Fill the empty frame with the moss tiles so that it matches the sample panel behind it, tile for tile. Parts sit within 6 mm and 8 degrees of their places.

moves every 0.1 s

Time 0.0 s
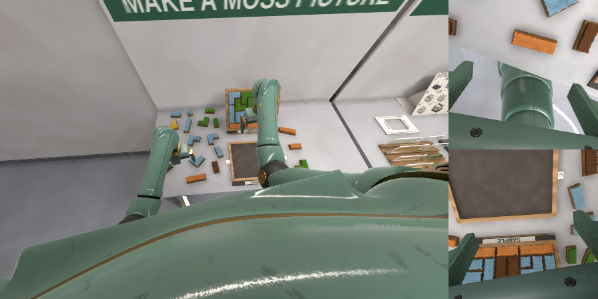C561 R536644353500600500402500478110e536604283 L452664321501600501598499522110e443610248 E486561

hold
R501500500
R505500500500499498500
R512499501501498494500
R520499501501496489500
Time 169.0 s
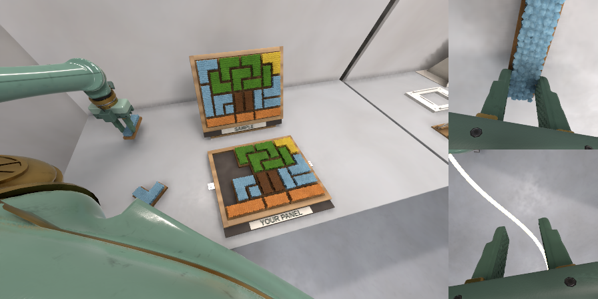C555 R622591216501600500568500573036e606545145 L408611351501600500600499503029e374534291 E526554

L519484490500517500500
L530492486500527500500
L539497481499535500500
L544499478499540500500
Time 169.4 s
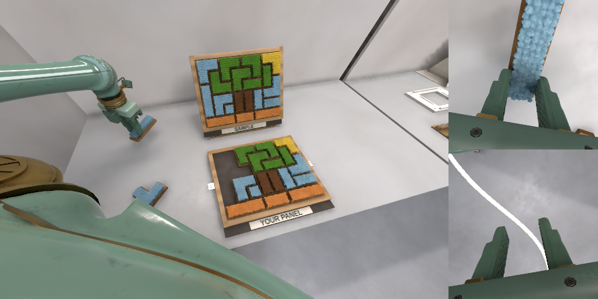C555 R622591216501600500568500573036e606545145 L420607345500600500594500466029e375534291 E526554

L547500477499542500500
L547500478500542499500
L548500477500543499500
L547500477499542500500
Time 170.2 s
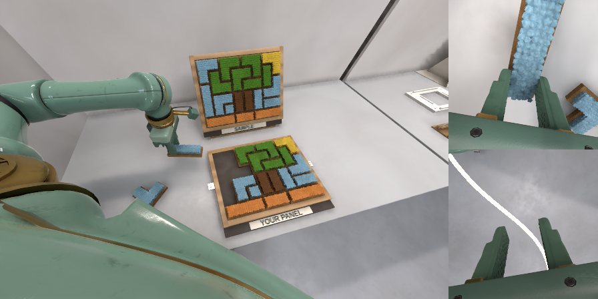C555 R622591216501600500568500573036e606545145 L462607324499600500489500401029e388550310 E526554

L547500477499543499500
L547500477500542499500
L547500476500542500500
L547500477500542500500
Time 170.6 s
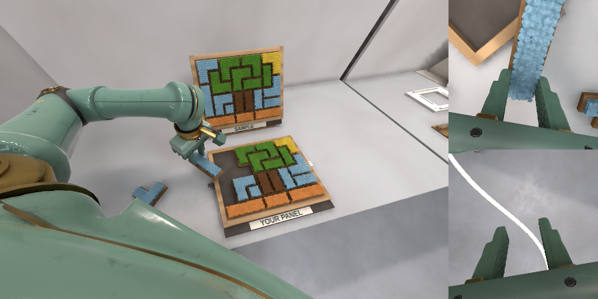C555 R622591216501600500568500573036e606545145 L481607314499600500432499426029e408560322 E526554

L546502478500541499500
L542504479500538499500
L536504482500532499500
L525503487500523500500
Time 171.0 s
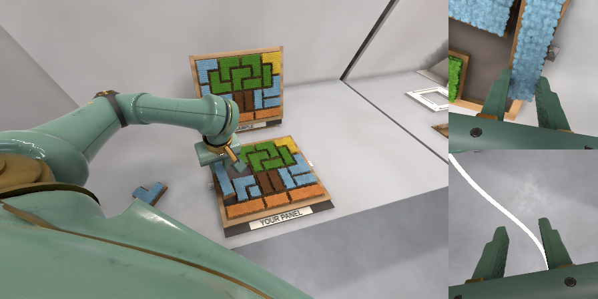C555 R622591216501600500568500573036e606545145 L498609305499600500405499470029e429566328 E526554

L515502492500514500500
L506501496
hold
L500500500499500499500
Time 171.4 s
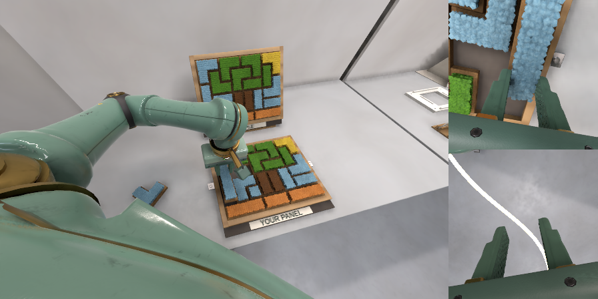C555 R622591216501600500568500573036e606545145 L501609304500600500402500478029e434568329 E526554

hold
L499500500500500500500
L499500500
L500502500
L500504500
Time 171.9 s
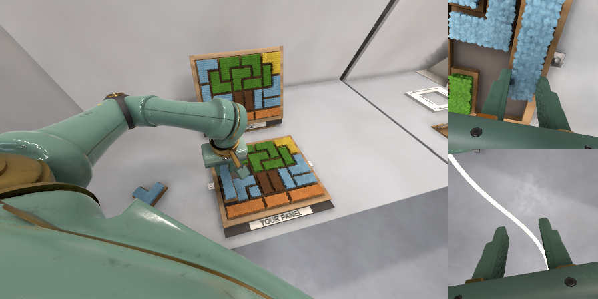C555 R622591216501600500568500573036e606545145 L501610304500600500402500478029e434568328 E526554

L499505500
L499506500
L499506499
L500505499
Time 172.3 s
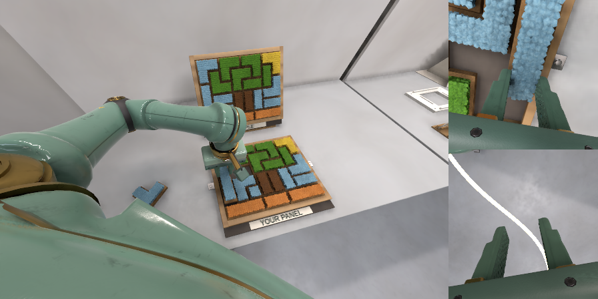C555 R622591216501600500568500573036e606545145 L501612304500600500402500478029e433570327 E526554

L500505500e500508496
L500506500
L500506500
L500505500
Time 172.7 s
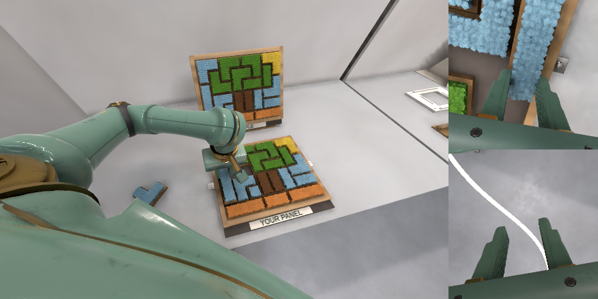C555 R622591216501600500568500573036e606545145 L501614304500600499402500478029e433573326 E526554

L500505500
L499505499
L499505499
L499505498
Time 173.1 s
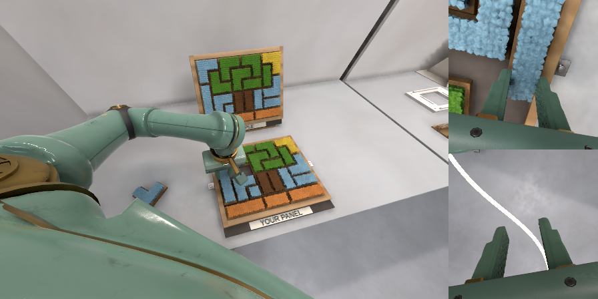C555 R622591216501600500568500573036e606545145 L501617304500600500402500478029e432575325 E526554

L500504498
L500502498
L499501499
hold
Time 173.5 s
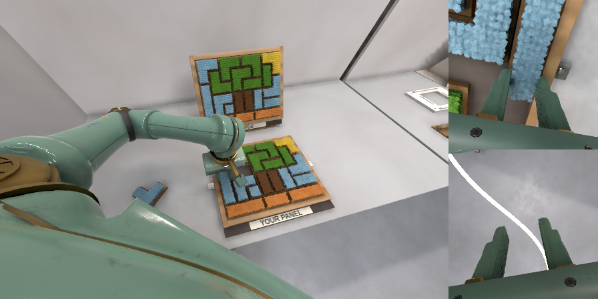C555 R622591216501600500568500573036e606545145 L500618303500600500402500478029e432576324 E526554

hold
L500501500
hold
L500501500500500500515
L500501500500500500507
hold
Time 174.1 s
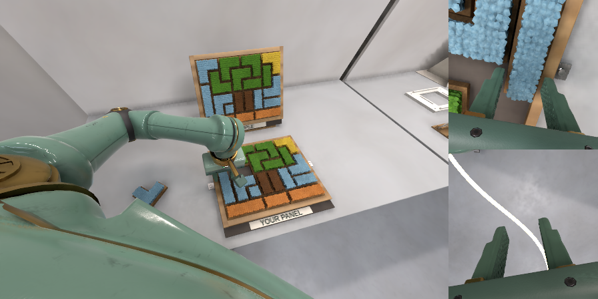C555 R622591216501600500568500573036e606545145 L500618303500600500402500478043e432576324 E526554

hold
L500496499
L500489500
L499483500
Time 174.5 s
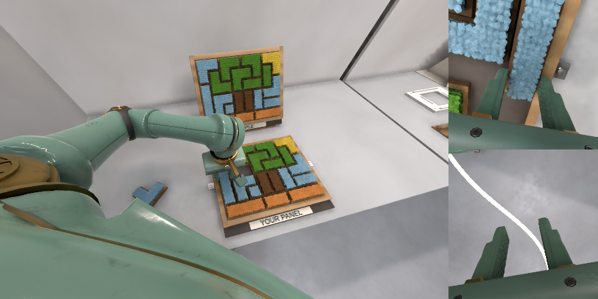C555 R622591216501600500568500573036e606545145 L500617303500600500402500478036e432575325 E526554

L498482500
L493486502500499500500
L484493505500498500500
L471498509500496500500
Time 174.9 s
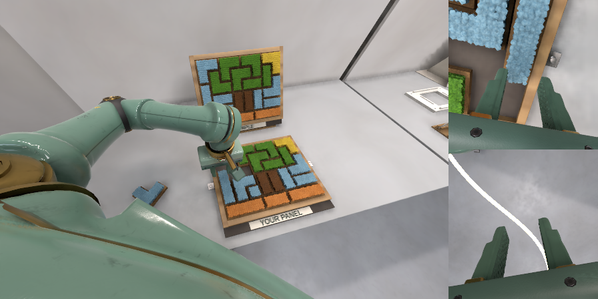C555 R622591216501600500568500573036e606545145 L498611304500600500403500478036e429569327 E526554

L458500513500495500500e451496486
L448500516499493500500e440492478
L442500518499493501500e435483472
L440500519500493501500e435475466
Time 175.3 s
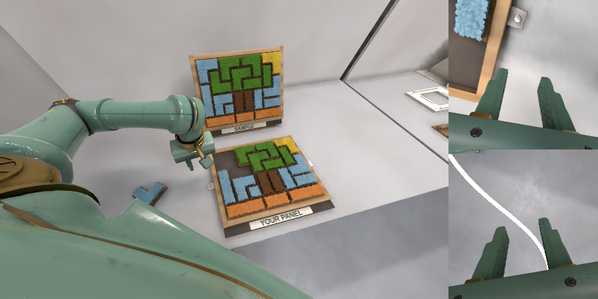C555 R622591216501600500568500573036e606545145 L477611311500600499405500468036e405565319 E526554

L440500517500492501500
L439500515500492500500
L438499511500493500500
L437499505501493501500
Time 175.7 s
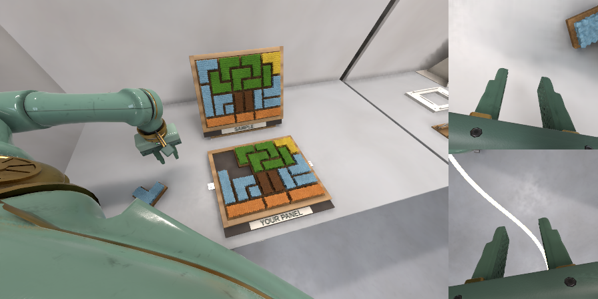C555 R622591216501600500568500573036e606545145 L452611318501600499409500458036e381547302 E526554

L437499499501492501500
L438499495500492500500
L438499493500492500500e492445453
L437499493500492500500e496458454
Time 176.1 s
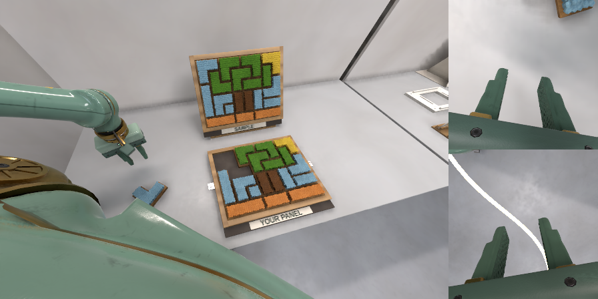C555 R622591216501600500568500573036e606545145 L425611317500600499415500448036e373520282 E526554

L437499494500492500500e499468458
L438499495500493500500
L438499496500493500500
L437499497500492500500
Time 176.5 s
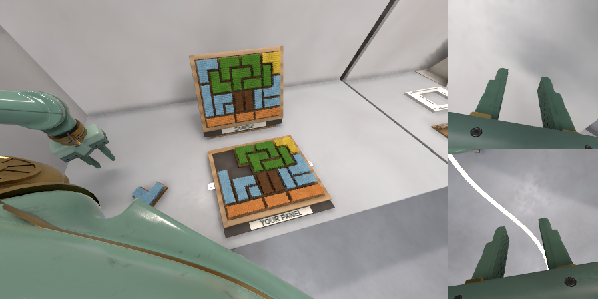C555 R622591216501600500568500573036e606545145 L402611315501600500420501439036e373508267 E526554

L437500498500492501500e499498481
L440500499500493501500e497504486
L446500500500494500500e497507491
L456500501500495500500e497507496
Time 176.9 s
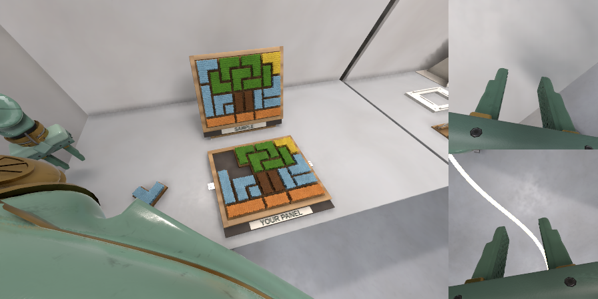C555 R622591216501600500568500573036e606545145 L376612315501600500428501431036e372509260 E526554

L471500501500496501500e498506499
L484500500
hold
hold
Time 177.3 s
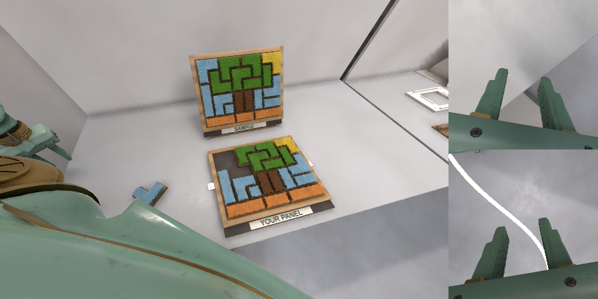C555 R622590216501600500568500573036e606545145 L365612315501600500431501428036e372511259 E526554

hold
hold
hold
B499496502
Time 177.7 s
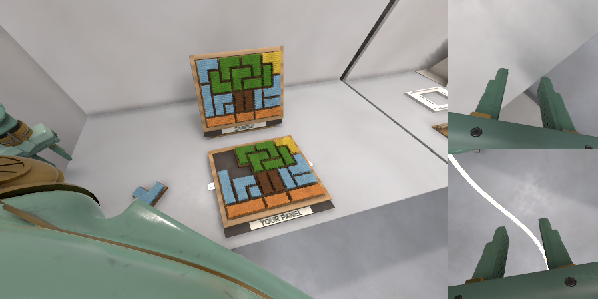C555 R622590216501600500568500573036e606545145 L365612315501600500431501428036e372511259 E526554

B498488507
B497478513
B496468518
B495460523
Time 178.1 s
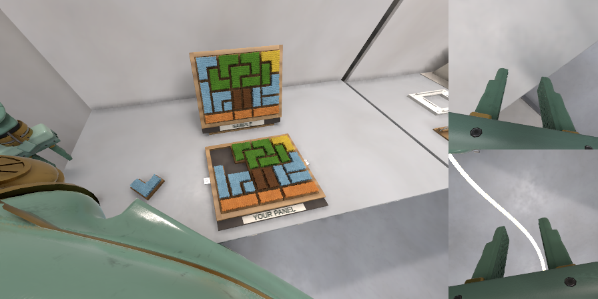C555 R623590216501600500568500573036e604545145 L365612315501600500431500428036e371511261 E526554

B495456526
L500499500 B495454527
B494454526
B494458524
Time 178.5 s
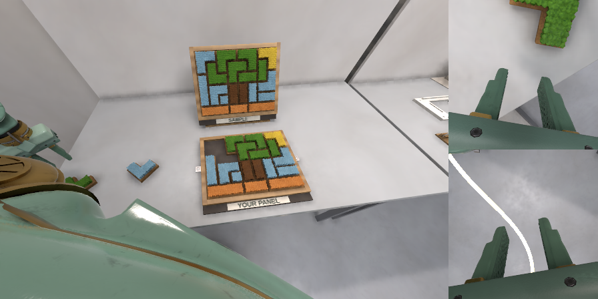C555 R622591216501600500568500573036e603545146 L365611316500600500431500428036e370511262 E526554

B495463522
B496470518
B497479512
B499489505
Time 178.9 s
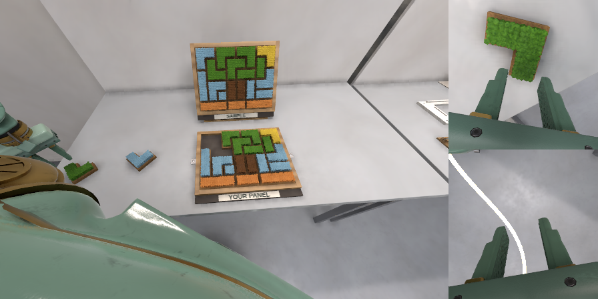C555 R622591216501600500568500573036e605545146 L365611316500600500431501428036e371511260 E526554

hold
hold
hold
hold
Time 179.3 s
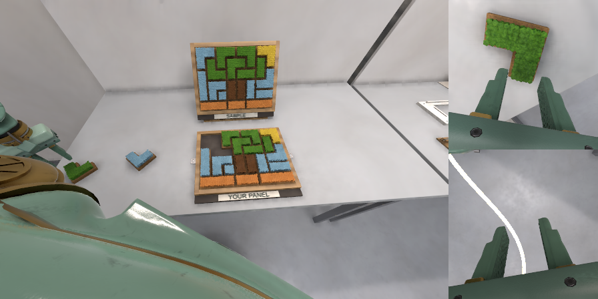C555 R622591216501600500568500573036e606545145 L365612316501600500431501428036e372511259 E526554

hold
hold
L500504499500500500514
L501507497
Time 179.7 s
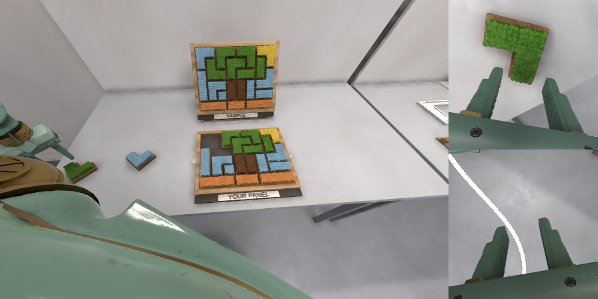C555 R622591216501600500568500573036e606545145 L365613315501600500431501428050e372511260 E526554

L501511498
L500513499
L500514500
L500513499
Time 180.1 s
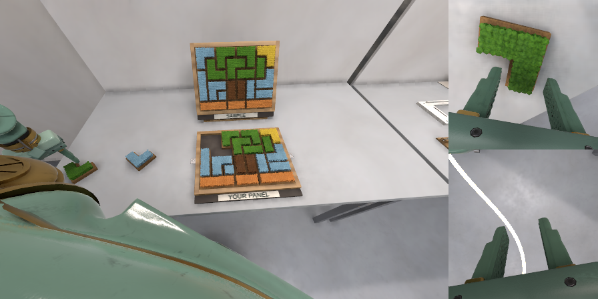C555 R622590216501600500568500573036e606545145 L365618315501600500431500428050e371513262 E526554

L500510499
L500507500
hold
hold
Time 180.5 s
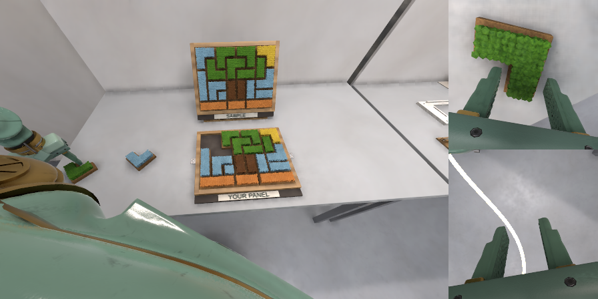C555 R622591216501600500568500573036e606545145 L365621315501600500431500428050e370515263 E526554

hold
L500500500499500500460
L500500500499500500460
L500500500500500500460
L500499500500500500490
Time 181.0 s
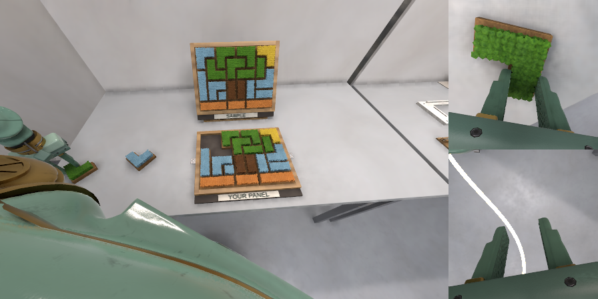C555 R622591216501600500568500573036e606545145 L365621315500600499431500428029e370515263 E526554

L500495499500500500490
L500488500500500500490
L501480500
L502473500
